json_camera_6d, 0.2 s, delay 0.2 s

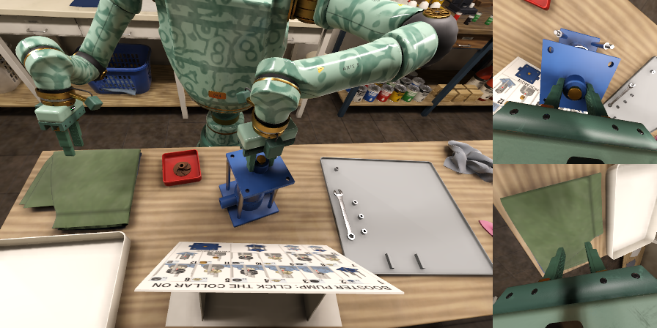R -451 -46 595, -15 82 56, 14 57 -81, 38. L 33 -2 533, -8 58 81, 93 -25 27, 39. Base. Camera 660, 8 -59 -81
{"right": {"position": [-0.451, -0.046, 0.595], "rotation": [0.979, 0.039, 0.198, 0.140, 0.575, -0.806], "gripper": 0.038}, "left": {"position": [0.033, -0.002, 0.533], "rotation": [-0.360, -0.774, 0.520, 0.929, -0.251, 0.271], "gripper": 0.039}, "base": [0.000, 0.000, 0.000]}

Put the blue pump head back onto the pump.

{"right": {"position": [-0.451, -0.046, 0.595], "rotation": [0.979, 0.039, 0.198, 0.140, 0.574, -0.807], "gripper": 0.038}, "left": {"position": [0.023, -0.018, 0.551], "rotation": [-0.376, -0.770, 0.515, 0.923, -0.264, 0.280], "gripper": 0.000}, "base": [0.000, 0.000, 0.000]}
